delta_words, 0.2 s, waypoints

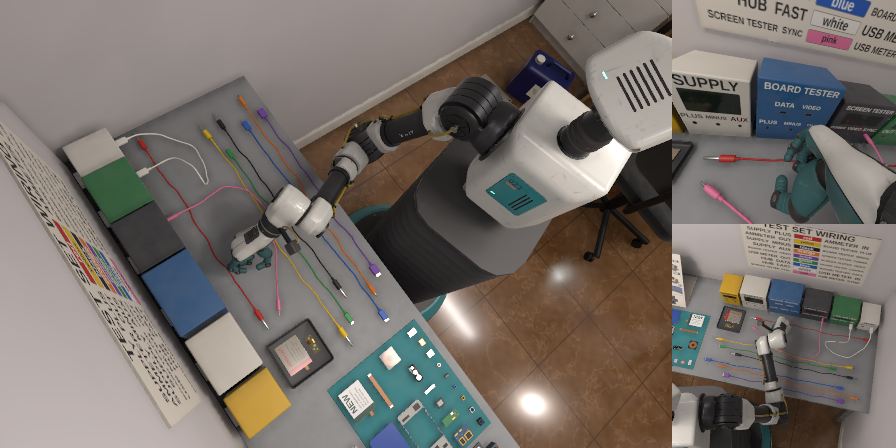R -14 1058 201, 11 91 -41, -96 0 -27, 10, tips 17 29 107, 17 65 108, 6 43 74, -10 40 66, -21 39 60. Base. Camera 1118, 18 94 30, 98 -18 0

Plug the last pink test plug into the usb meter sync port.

R right 34 down 11 near 34 ccw 10 open 1t500499500i500500500m500500500r500500500l500500500 B500500500
